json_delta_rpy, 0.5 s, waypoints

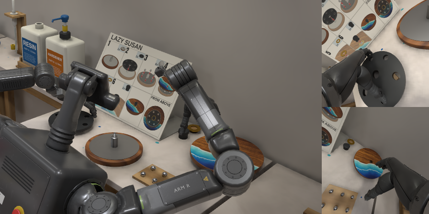R 561 -110 185, 0 0 -100, 100 0 0, 96, tips 15 -12 123, 21 106 124, 4 106 125, -13 107 122, -28 104 102. L 461 383 15, 0 0 -100, -98 20 0, 96, tips 15 31 112, 21 -124 112, 4 -124 114, -13 -125 110, -29 -120 89. Camera -443 -940 890, 64 63 -45, 72 -69 7

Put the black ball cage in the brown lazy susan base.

{"right": {"position": {"x": 0.3, "y": -0.1, "z": -0.2}}, "left": {"position": {"x": -0.3, "y": -0.1, "z": -1.8}, "thumb": {"thumb_x": -0.2, "thumb_y": -0.1, "thumb_z": 0.3}, "index": {"index_x": 0.0, "index_y": 5.7, "index_z": 4.6}, "middle": {"middle_x": 0.0, "middle_y": 5.0, "middle_z": 4.0}, "ring": {"ring_x": 0.0, "ring_y": 7.0, "ring_z": 4.7}, "little": {"little_x": 1.1, "little_y": 5.3, "little_z": 5.4}}}
